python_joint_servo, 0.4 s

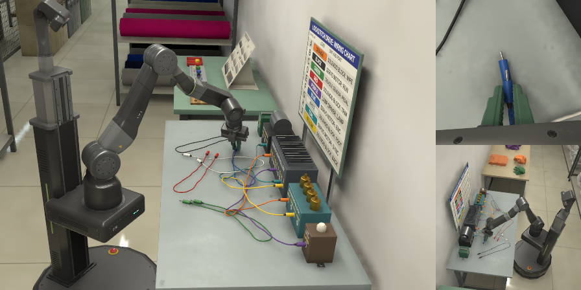R joints -59 41 75 19 46 -49, 380 518 24, -4 40 -92, 99 11 1, 12. Torso joints 296. Base. Camera 1137 -1179 921, -40 81 -43, 88 47 5
arm.servo_j([-1.032, 0.717, 1.313, 0.336, 0.804, -0.850])
arm.gripper.move(0.012)
torso.move(0.296)
base.move(0.000, 0.000, 0.000)

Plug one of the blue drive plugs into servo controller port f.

arm.servo_j([-1.008, 0.647, 1.296, 0.284, 0.878, -0.754])
arm.gripper.move(0.000)
